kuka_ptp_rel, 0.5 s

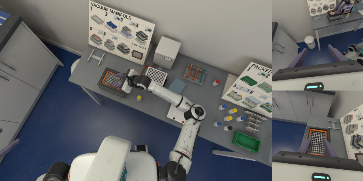R joints 72 31 -72 96 -101 52 -5, 549 41 109, 30 67 -68, 91 -41 0, 52. L joints 123 132 -75 107 -62 105 -42, 220 531 244, 62 -36 -70, -50 -86 0, 95. Torso joints 358. Base. Camera 187 -85 1136, 27 -1 -96, -2 -100 0

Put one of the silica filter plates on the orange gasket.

R: PTP_REL {A1 0.03, A2 0.07, A3 -0.06, A4 0.22, A5 -0.21, A6 0.01, A7 0.15}
R: GRIP(38.4)
